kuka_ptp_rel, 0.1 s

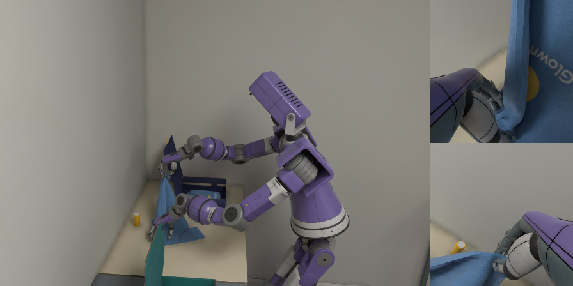R joints 71 30 -44 92 27 -75 38, 631 -141 245, 19 1 -98, 98 5 19, 0, tips 16 41 123, 21 57 125, 4 56 125, -12 51 122. L joints 61 9 -54 62 11 -61 50, 606 43 22, 0 0 -100, -100 -6 0, 42, tips 15 -18 124, 21 -75 126, 4 -75 125, -12 -76 122. Torso joints 496. Base. Camera 263 1524 1008, 7 -94 -32, -99 -9 4

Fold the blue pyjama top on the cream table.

R: GRIP(0.0)
L: GRIP(38.0)
L: SET_thumb({thumb_x 0.2, thumb_y -3.6, thumb_z 0.0})
L: SET_index({index_x 0.0, index_y 3.1, index_z 0.0})
L: SET_middle({middle_x 0.0, middle_y 2.9, middle_z 0.0})
L: SET_ring({ring_x 0.0, ring_y 2.8, ring_z 0.0})
